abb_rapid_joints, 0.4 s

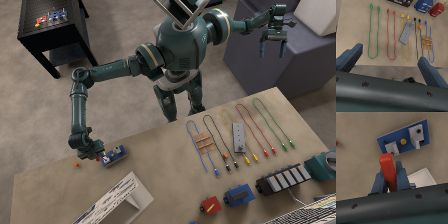R joints 83 112 -91 89 -87 82 167, 216 -662 143, 1 0 -100, 19 98 0, 16. L joints -11 60 53 133 -80 91 10, 343 339 321, 58 -45 -68, -42 -88 23, 110. Torso joints 485. Base. Camera 667 -466 1025, -45 22 -87, 56 83 -7
T_ROB_R: MoveAbsJ [82.8,112.4,-91.5,88.8,-86.9,81.7,167.3], vmax, fine, tool0;
T_ROB_R: g_MoveTo 15.8;
T_ROB_L: MoveAbsJ [-11.0,59.8,52.6,133.1,-79.9,91.3,10.4], vmax, fine, tool0;
T_ROB_L: g_MoveTo 110.0;
Set_torso [485.2];
Set_base [0.0,0.0,0.0];

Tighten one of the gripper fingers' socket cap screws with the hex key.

T_ROB_R: MoveAbsJ [84.3,112.4,-91.2,88.4,-87.3,83.4,140.1], vmax, fine, tool0;
T_ROB_R: g_MoveTo 0.2;
T_ROB_L: MoveAbsJ [-11.0,59.9,52.6,133.1,-79.9,91.2,10.5], vmax, fine, tool0;
Set_base [-0.2,-0.1,0.0];
